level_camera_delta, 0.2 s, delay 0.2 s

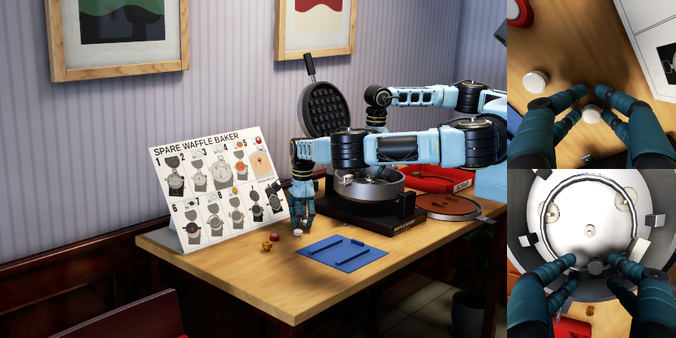R 380 514 1811, -1 100 0, -92 -1 40, 36, tips 18 -26 131, 19 26 131, -19 28 131, -19 -26 131. L 147 643 1665, 0 100 0, -21 0 98, 7, tips 19 11 131, 19 -12 131, -19 -21 131, -19 21 131. Base. Camera 664, 0 28 96, 100 -1 0

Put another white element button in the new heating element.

R582455541500500500499t500500500i500500500m500498500r500500500 L500500500500500500493t500493500i500506500m500501500r500500500 B500500500
